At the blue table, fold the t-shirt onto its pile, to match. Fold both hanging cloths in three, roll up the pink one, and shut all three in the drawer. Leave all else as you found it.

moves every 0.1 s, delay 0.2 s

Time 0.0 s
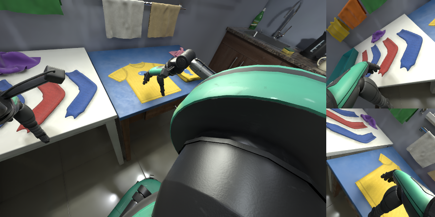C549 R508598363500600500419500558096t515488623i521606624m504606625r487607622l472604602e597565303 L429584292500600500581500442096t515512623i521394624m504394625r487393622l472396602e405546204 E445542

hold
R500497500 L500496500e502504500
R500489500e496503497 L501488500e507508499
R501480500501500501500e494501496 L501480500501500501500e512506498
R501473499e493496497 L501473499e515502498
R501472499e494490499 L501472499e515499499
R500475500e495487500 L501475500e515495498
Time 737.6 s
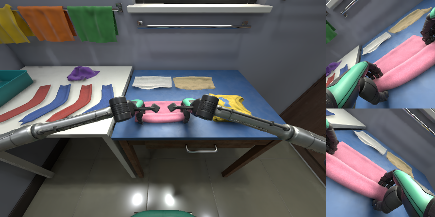C547 R527612342493599510498490599043t515517624i521575625m504576625r488576621l472577609e605564269 L476611341507599510502510400042t515482624i521424625m504424626r487423622l473421610e397561271 E500533

Rt503533488i499481495m500488497r500495500l500495500 Lt503474491m500510498r500506500l500506500
R500500500502500500500t502517494i499488497m500491499r500494500l500494500 L500500500502500500500t501490497i499509498m500507499r500507500l500506500
Rt500504499i500493499r500493500l500494500 Lt499500501i499506499m500503500r500506500l500506500
R500500500502500500500t500499501i500495500m500498501r500494500l500494500 L500501500502500500500t499504502i500504500m500502500r500505500l500505500
Rt499497502i500496500r500495500l500495500 Lt498506503i500503500m500502501r500504500l500504500
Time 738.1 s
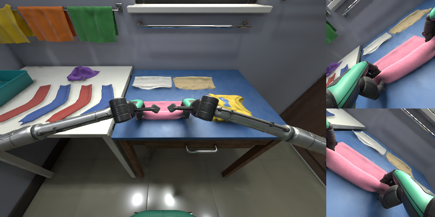C547 R527612342493599511498489599007t517542619i520563623m504566623r488569621l472570609e606564269 L476611341507599511502511401006t518456618i521436623m504434623r487431621l472430609e397562270 E500533

R500500500502500500500t499496502i500497500r500496500l500496500 L500501500502500500500t498507503i500501501l500503500
Rt499495502i500499500l500497500 Lt498506503r500502500
Rt499496502m500499501r500498500 Lr500502500l500502500
Rt499496502 Lt499502501r500502500l500502500
Rt499497501i500500501r500499500l500499500 Lr500502500l500502500
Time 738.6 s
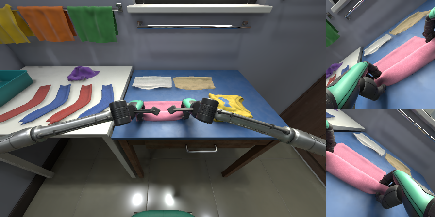C547 R527611342493599514498485599011t516536622i521561624m504563624r488560621l472562609e606564269 L476611341507599515502515401014t516465623i521437625m504436625r487439622l472437610e397562270 E500533

Rr500498500l500498500 Lt500501500r500502500
Rt500499500m500499500
Rr500498500 Lt500502500
hold
Rt500499500 L500499501i500499500
R500498501t500498500i500501500m500501500r500503500l500503500 L500498501t500501500m500499500r500497500l500498500
R500496502499500500500t500496500i500504500m500504500r500508500l500508500 L500496502499500500500t500503501i500497501m500498501r500493500l500494500
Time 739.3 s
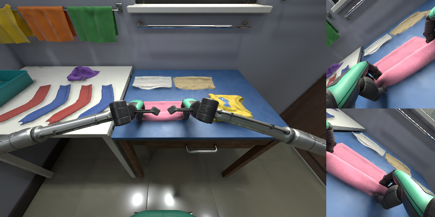C547 R527611342493599514498485599015t515532624i521561625m504562625r488557621l472559609e606564268 L476612341507599515502515401018t515469624i521437625m504436625r487442622l472439609e397562270 E500533

R500494502498500500500t500495501i500506500m500505500r500509500l500508500 L500494502t500504501i500496501m500497501r500491500l500492500
R500494501498500500500r500508500l500508500 L500493502498500500500i500497500l500493500
R500494500498500500500 L500494500497500500500
R500494500497500500500 L500494500497500500500
R500494501496500500500 L500494500496500500500
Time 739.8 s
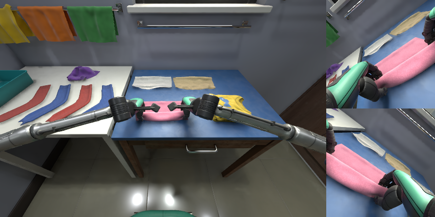C547 R527609343493599512498488599026t515526625i521567625m504567625r488567621l472569609e606563269 L476609342507599512502512401025t515473625i521433625m504433626r487432622l472431610e397561271 E500533

R500494501496500500500 L500494501496500500500
hold
L500498500
hold
hold
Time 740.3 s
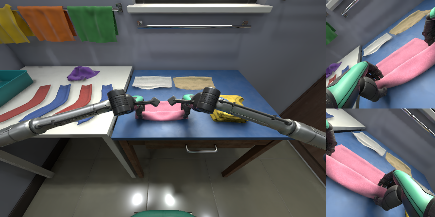C547 R527607343493599507498493600027t515526625i521568625m504567625r488568621l472570609e605562271 L476607342507599507502507400026t515474625i521433625m504433626r487432622l472430610e398560272 E500533

Rt500501500l500499500 Lt500499499i500501500r500501500l500501500
Rt500497500i500503500m500504500r500504500l500503500 Lt500504499i500496500m500496499r500496500l500496500
Lt500504500m500496500
hold
L500500500
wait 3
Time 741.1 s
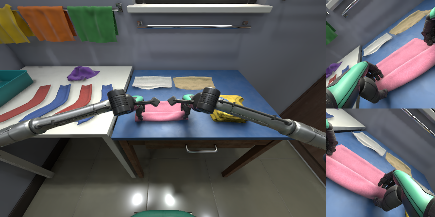C547 R527607343493599507498493600033t515523625i521570625m504571625r488572621l472573609e605562271 L476607342507599507502507400033t515477624i521429625m504429626r487428622l472426610e398560272 E500533

hold
R500500500 L500500500
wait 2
Rm500499500r500499500 L500500499r500501500
R500499497503500500500t500498500i500502500m500502500r500501500l500502500 L500500497503499500500t500501500i500499500m500498500r500499500l500499500
R500499494507500500500 L500499494507499500500
R500500493509500500500 L500499493509500501500t500501500
R501500493509500500500 L500499492509500501500t500501500
R501501492509500500500 L500501492509500500500
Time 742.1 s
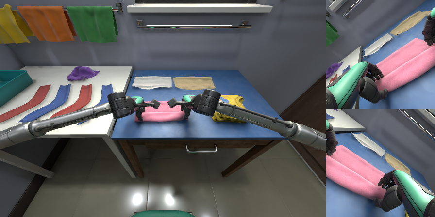C547 R527607342493599511498488599035t515522625i521572625m504572625r488572621l472574609e606563269 L476607341507599512503511401035t515478625i521428625m504428626r487428622l472426610e397560271 E500533

R500502492509500500500 L500502492509500500500
R500503492509500500500e505502493 L500503493509500500500
R499504493508500501500 L500504493508500500500
R500504494506500501500 L500504494506501500500e497501495
R500504496504500500500 L500504496504500500500
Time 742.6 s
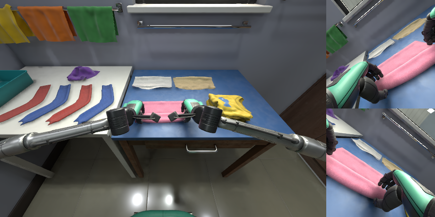C547 R527608339493596527498473596037t515521625i521572625m504573625r488573622l472575609e609565265 L476608338506596527502527404036t515479625i521428625m504427626r487427622l472425610e395563267 E500533

R500505497 L500504497503500500500
R500505498502500500500 L500505497
R500503499 L500503498
hold
hold
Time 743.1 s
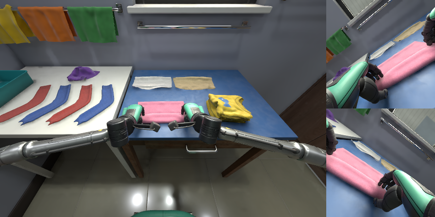C547 R527610338492594534498466594037t515521625i521572625m504573625r488573622l472575609e610566263 L476610336506594534502534406036t515479625i521428625m504427626r487427622l472425610e394564265 E500533

L500500500
hold
R500500500498500500500t500507500i500495500m500495500r500495500l500495500 L500500501499500500500t500494500i500505500m500506500r500505500l500504500
R500500501496500500500 L500500501497500500500
R500501502495500500500t500507500i500495500m500495500r500495500l500495500 L500501502496500500500i500505500m500506500r500505500l500505500
R500501502495500500500t500506500i500495500m500495500r500495500l500495500 L500501502495500500500t500495500i500505500m500506500r500505500l500505500
R500501502t500505500i500495500m500495500r500495500l500495500 L500501503t500496500i500505500m500506500r500505500l500505500
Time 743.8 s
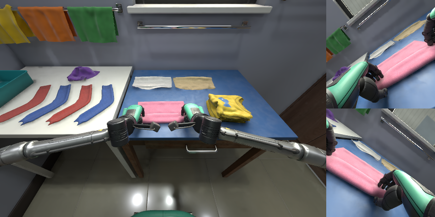C547 R527611337492594532498468595028t515526625i521569625m504569625r488569622l472571609e610566263 L476611336506594532502532405028t515475625i521432625m504432626r487431622l472428610e394564265 E500533

R500501502t500505500i500495500m500495500r500495500l500495500 L500501503t500495500i500505500m500506499r500505500l500506500
R500502502t500506500i500495500m500495500r500495500l500494500 L500502502t500495500i500505500m501507499r500506500l500506500
R500501502501500500500t500506500i500495500m500495500r500495500l500494500 L500501501501500500500t500495500i500505500r500506500l500506500
R501501502502500500500t500506499i500494500m500495500r500495500l501494500 L500501502502500500500t500494500i500506500m500506500r500506500l501506500
R501501503502500500500t500507499i500494500m500494500r500495500l501494500 L500502502502500500500t499494500i500506500m500506500r500506500l501506500
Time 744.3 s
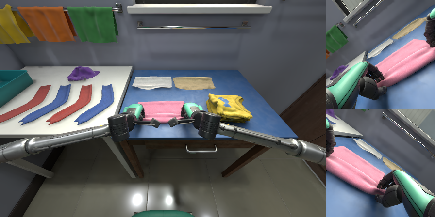C547 R527611338492596528498472596015t515533625i521562625m504563625r488562622l472564609e609566264 L476611337506596528502528404016t515469625i521438625m503438626r487438622l472436610e395564266 E500533

R501501503502500500500t499508499i500493499m500494499r500495500l500494500 L500502503502500500500t499493499i500506499m500506499r500506500l500506500
R500501504t499504499i500492499m500493499r500495500l500495500 L499501503i500507499m500507499r500506500l500506500
R500501503t499502499i500492499m501493499r500495500l500494500 L499501503t499497499i500507499m500507499r501506499l500506500
R501500503i500492498m501493499r500495500l500495500 L499501503i500507499m500502499r501505499l500505499
R501500502i500493498m500493499r500495500 Li500507498
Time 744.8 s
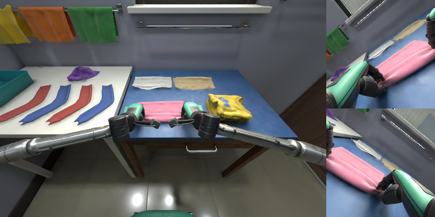C547 R527611340492595531498469595005t516536626i521556626m503557626r488554622l472554609e609566264 L476611339506595531502531405006t516466626i521445626m504444627r487448622l472446610e395564267 E500533

Ri500497499m500493499 L499502502t500480494i499509497m501507497r500502500
R500501501t499513496i499494498m500496498 Lt502467486i498515493m501511495
Rt501529490i498487495m501492496 Lt504457478i498521489m501514493
Rt503541481i498480491m501489493
Rt504544478i498478489m501488493
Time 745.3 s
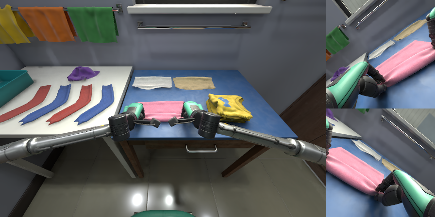C547 R527611341492595531498469595004t516532626i521551626m504552627r488547622l472549609e609566265 L476611339507595531502531405002t516465625i520448626m504447626r488453622l472451609e395564267 E500533

hold
Ri498477489
hold
R501501501499501500500t504542478 L499501501499500500500
R501499502494501499500t504543477i497476488m503487493 L499499502494500500500
R501496503488500499500 L498497503488499500500
